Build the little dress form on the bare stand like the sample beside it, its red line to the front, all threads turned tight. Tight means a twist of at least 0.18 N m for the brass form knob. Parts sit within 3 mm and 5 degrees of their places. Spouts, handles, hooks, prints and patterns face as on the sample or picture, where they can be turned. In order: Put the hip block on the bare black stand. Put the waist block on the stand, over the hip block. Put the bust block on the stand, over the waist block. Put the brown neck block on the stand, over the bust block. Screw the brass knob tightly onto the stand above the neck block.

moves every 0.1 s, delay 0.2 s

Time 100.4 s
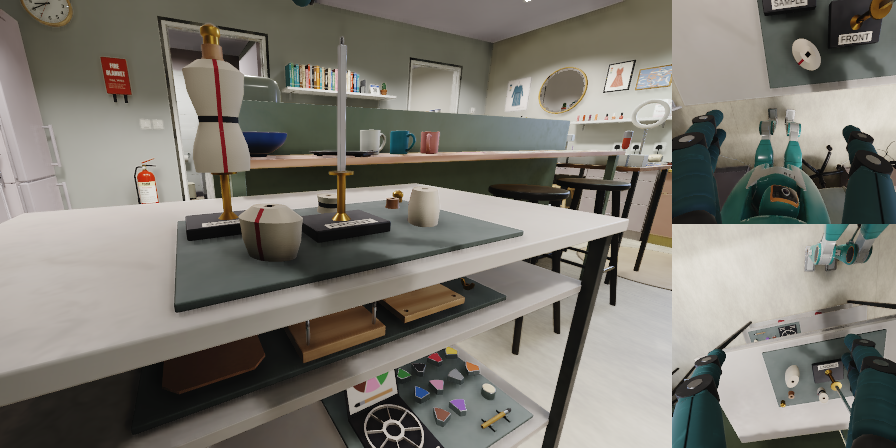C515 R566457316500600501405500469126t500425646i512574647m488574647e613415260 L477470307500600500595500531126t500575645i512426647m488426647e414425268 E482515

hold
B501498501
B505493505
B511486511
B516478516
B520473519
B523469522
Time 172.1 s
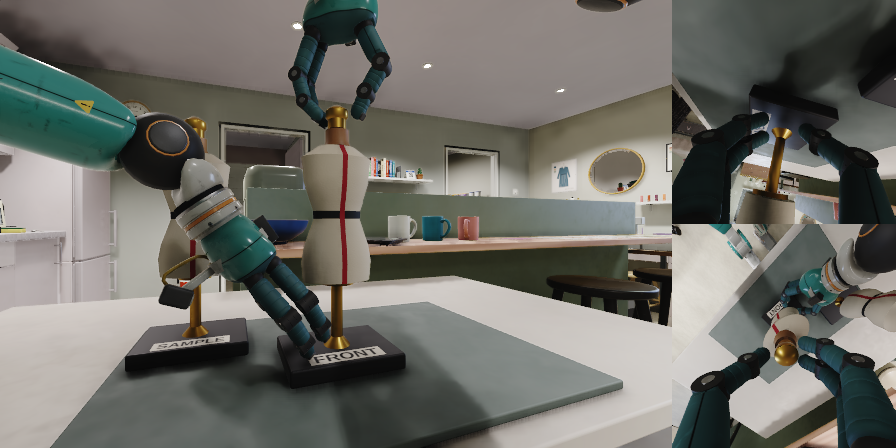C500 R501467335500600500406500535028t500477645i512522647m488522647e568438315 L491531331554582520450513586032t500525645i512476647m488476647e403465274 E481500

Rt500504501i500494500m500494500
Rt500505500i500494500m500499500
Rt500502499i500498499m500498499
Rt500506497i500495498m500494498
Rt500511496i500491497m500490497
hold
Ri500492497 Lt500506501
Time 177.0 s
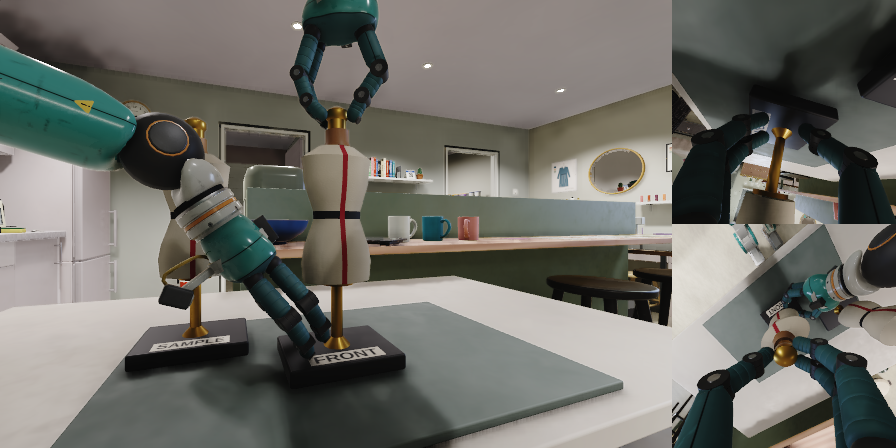C500 R501468335500600500401500514022t500480645i512518647m488519647e568416301 L491531331554582520450512586032t500525645i512476646m488476647e403465274 E481500

R500501502500445501500t500498500
R499500502501443501500i500501500 Lt500506501
R500500501501444501500
R500500501501443500500e500507506
R499500501501443500500
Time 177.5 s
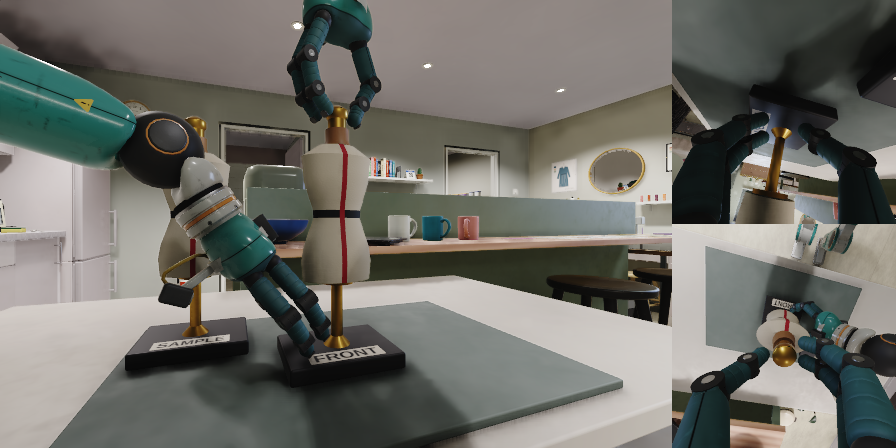C500 R501467336500600500425500433031t500475646i512523647m488523647e569422306 L491531331554582520450512586031t500524646i512476646m488476647e403465274 E481500

R498500501500444501500
R499501501500444501500e500506504
R500501501501443501500
R500500500501444501500e499504503
R500501500501444500500
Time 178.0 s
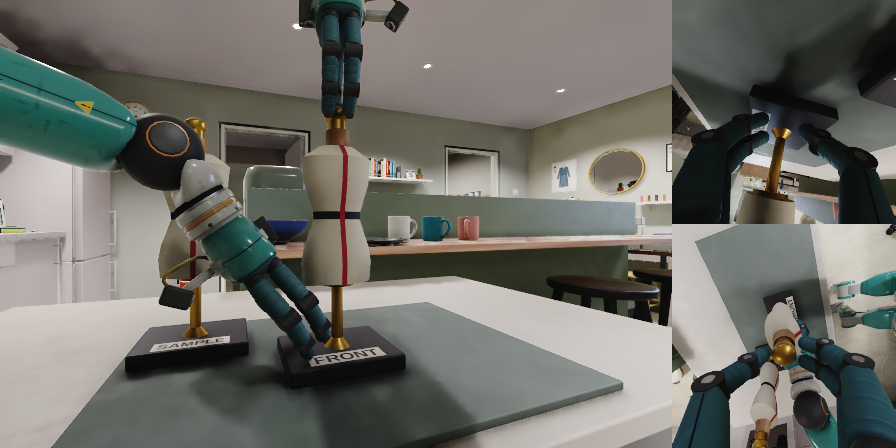C500 R501468336500600500531500405031t500475646i512523647m488523647e569427309 L491531331554582520450512586032t500525645i512476646m488476647e403465274 E481500

R499500500501444501500
R499500500500443501500
R500500500500443501500e499506504
R500501500501443501500
R500500500501444501500
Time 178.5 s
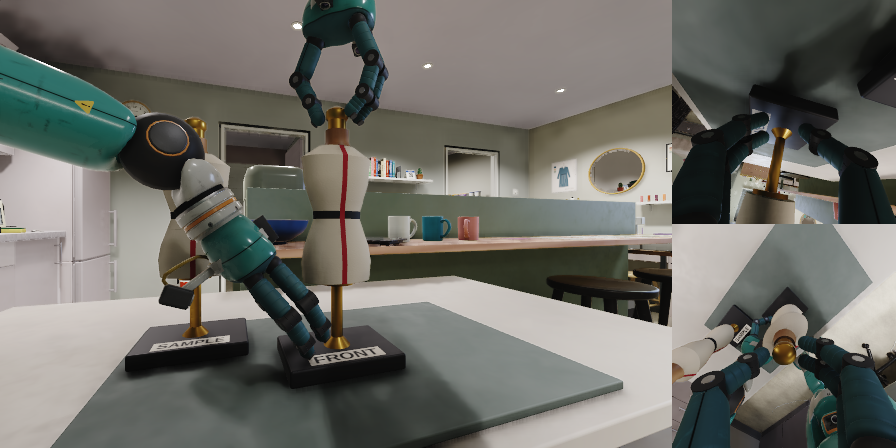C500 R501468335500600499598500479031t500475646i512523647m488523647e569431312 L491531331554582520450512586032t500525645i512476646m488476647e403465274 E481500

R500501500501444500500e499507504
R500501500501444500500e500502501
R500500500501443501500e501496498 Lt500505502
R500500500500443501500
R501500500500444501500e500502501
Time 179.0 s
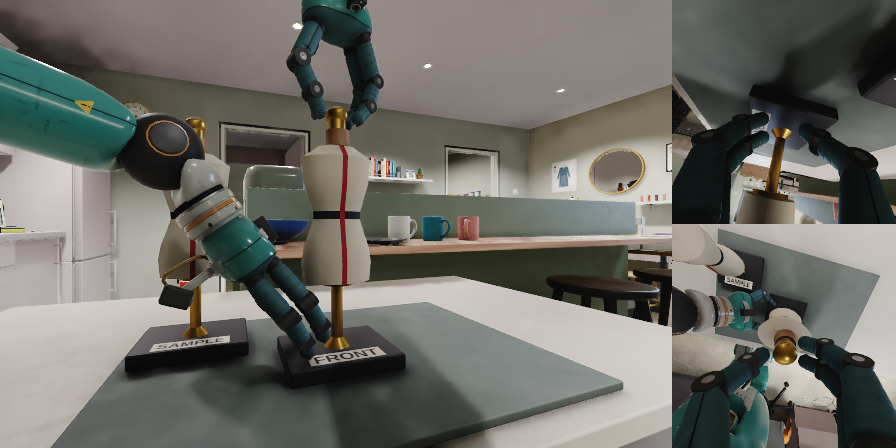C500 R501468335500600500574500567031t500475646i512523647m488523647e569434313 L491531331554582520450512586032t500525645i512476646m488476647e403465274 E481500

R501501501500443500500e501498498
R501500501501447501500
R500500500501457501500
R501501501500471500500
R500500501500486500500 Lt500505501
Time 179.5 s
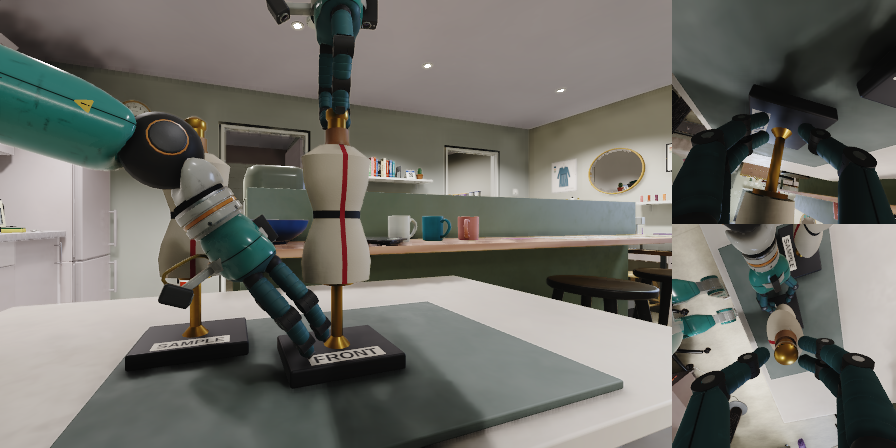C500 R501467335500600500473500596031t500475646i512523647m488523647e569434313 L491531331554582520450512586031t500524646i512476646m488476647e403465274 E481500

R500501501500496500500
hold
hold
Rt500505500i500494500m500494500 Lt500506501
hold
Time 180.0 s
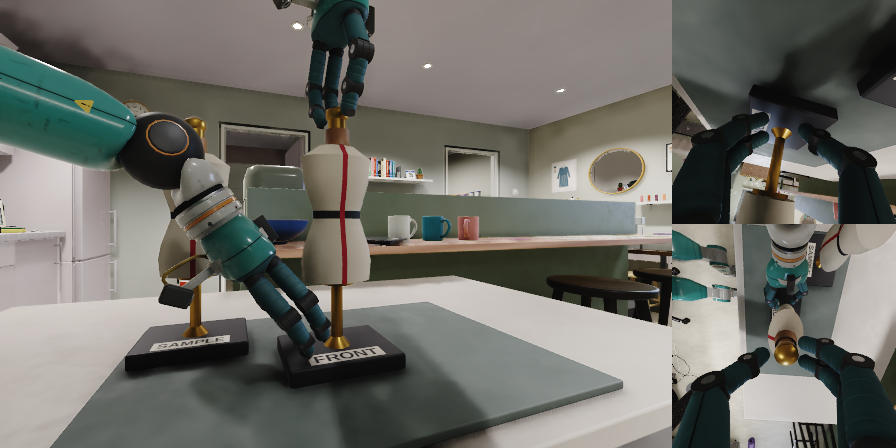C500 R501468335500600500455500589031t500475646i512523647m488523647e569435314 L491531331554582520450512586031t500524645i512476646m488476647e403465274 E481500

Rt500505500i500494500m500494500
Rt500505500i500499500m500494500
Rt500505500m500499500
R500500500t500502499i500497499m500497499
Rt500507497i500492497m500493497
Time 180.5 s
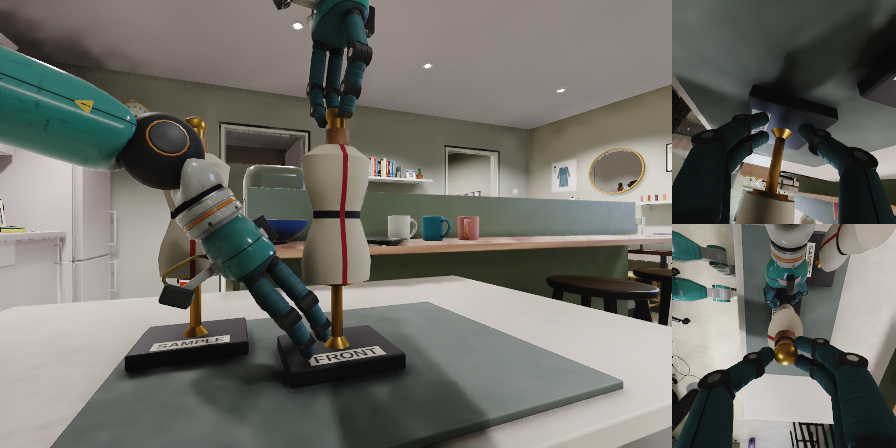C500 R501468335500600500455500589020t500482646i512519647m488519647e569435314 L491531331554582520450512586032t500525645i512476646m488476647e403465274 E481500

Rt500511495i500487496m500488496
R499500500500506500500t500513494i500487495m500487495e500496498
R499500500499516500500t500513495i500488496
R499500500499529500500
R499500500500544499500
R499500500500552499500m500489496e501491495
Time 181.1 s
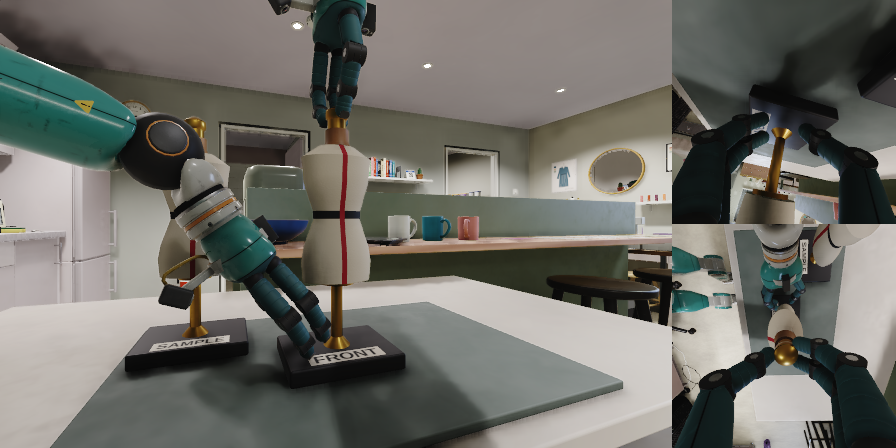C500 R501468335500600500477500597017t500483645i512517646m488517647e569434313 L491531331554582520450512586032t500525645i512476646m488476647e403465274 E481500

R499500500499555499500
R499500500499556500500
R499501501499556500500e501491494
R500501501499555499500
R500500501499555499500
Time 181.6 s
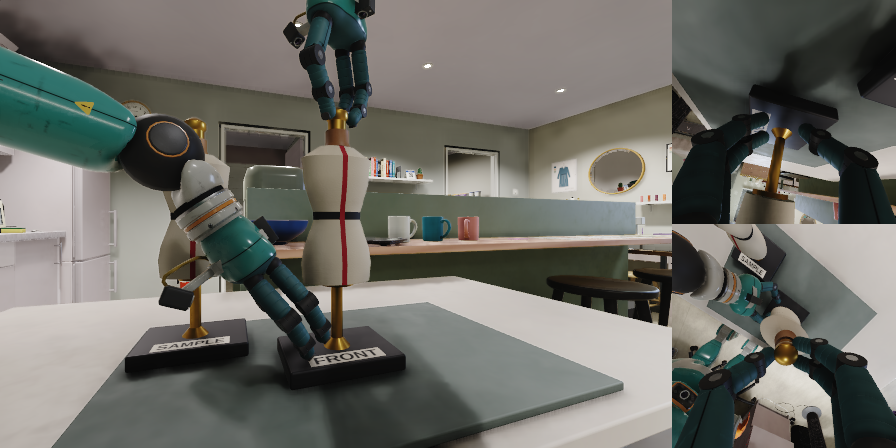C500 R501468335500600500562500578017t500483645i512517646m488516647e569431311 L491531331554582520450513586032t500525645i512476646m488476647e403465274 E481500

R500501501499556499500 Lt500505502
R500501501499556499500e500491493
R500501501499555499500
R500500501499555499500 Lt500506502
R501500501499556499500
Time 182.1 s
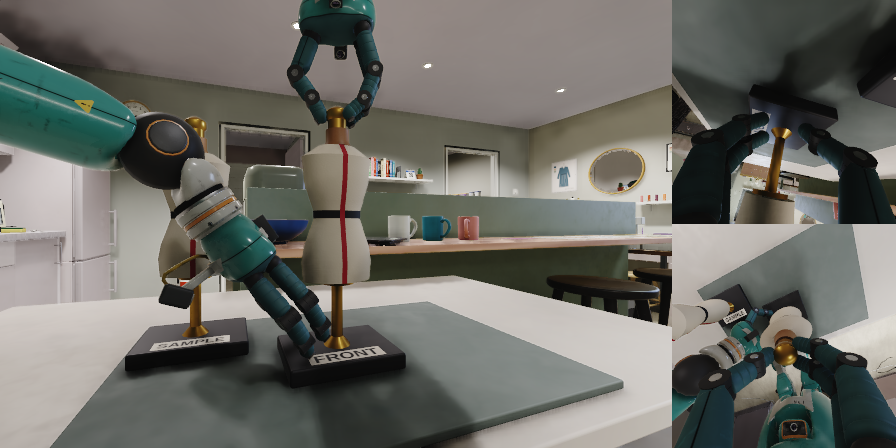C500 R500468335500600500597500477017t500483645i512517646m488516646e569425308 L491531331554581520450512586031t500524645i512476646m488476647e403465274 E481500

R501501500499556499500e500490493
R501501500500555499500
R501501500499555499500e500496497
R501501500499555499500
R501501500499556499500e500501501 Lt500506501
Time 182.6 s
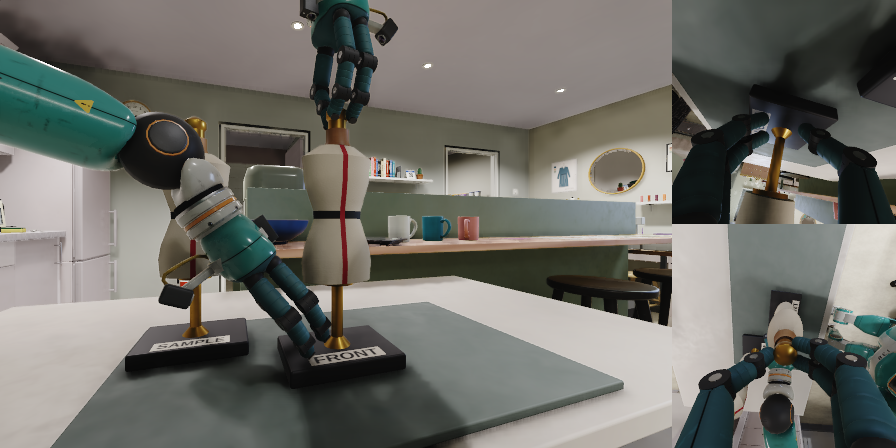C500 R501468336500600500531500405017t500482645i512517646m488516646e569421305 L491531331554581520450512586031t500524646i512476646m488476647e403465274 E481500

R501501499499555499500
R501501500499555499500e501502502
R500501499499556499500
R501501499499555500500e501502501
R500501499499555500500
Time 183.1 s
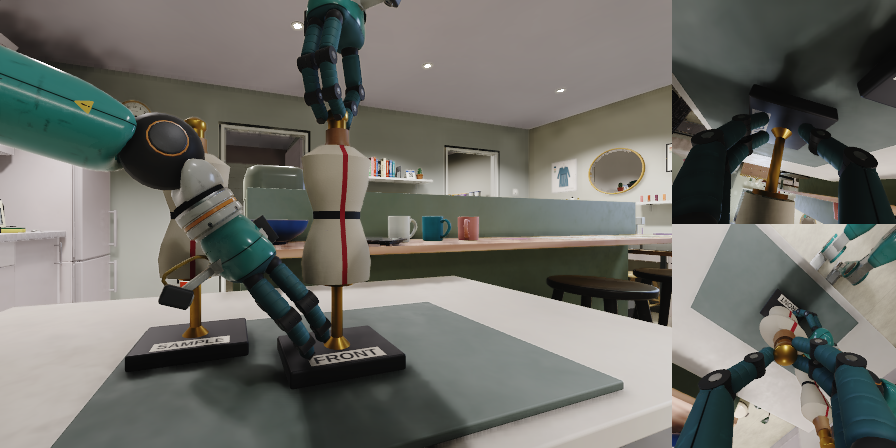C500 R501468336500600501442501418017t500482645i512517646m488516646e569421305 L491531331554582520450512586032t500525645i512476646m488476647e403465274 E481500

R500501499498555499500
R500500499498551499500
R500501499499542500500
R499501499500529500500
R499500499500514500500
